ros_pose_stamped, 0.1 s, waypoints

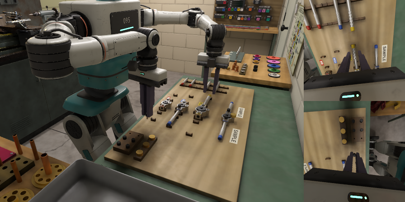R 334 -182 96, -1 0 -100, -98 19 0, 12. L 478 161 75, 0 0 -100, 100 1 0, 30. Base. Camera 656 -789 483, -40 80 -45, 89 45 0
right_pose: {position: {x: 0.3339, y: -0.1817, z: 0.0958}, orientation: {x: 0.635, y: -0.772, z: 0.000, w: 0.003}}
right_gripper: {position: 0.0116}
left_pose: {position: {x: 0.4777, y: 0.1614, z: 0.0747}, orientation: {x: 0.702, y: 0.712, z: 0.003, w: 0.000}}
left_gripper: {position: 0.0302}
base: {forward: 0.0000, left: 0.0000, turn_left: 0.000}

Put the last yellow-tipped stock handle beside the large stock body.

right_pose: {position: {x: 0.3802, y: -0.1053, z: 0.0961}, orientation: {x: 0.646, y: -0.763, z: 0.000, w: 0.002}}
right_gripper: {position: 0.0060}
left_pose: {position: {x: 0.4796, y: 0.2123, z: 0.0746}, orientation: {x: 0.699, y: 0.715, z: 0.001, w: 0.000}}
base: {forward: -0.0001, left: 0.0000, turn_left: 0.000}
